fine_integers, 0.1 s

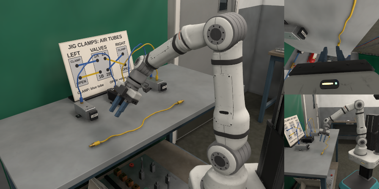R 457 -230 101, 58 24 -78, -62 75 -23, 28. Base. Camera 348 659 598, -1 -90 -43, -100 2 -3
45697,-22955,10052,-9305,22855,98,2807,0,0,0

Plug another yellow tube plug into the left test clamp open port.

47622,-18589,9076,-6145,22755,1740,2807,-11,-2,-2
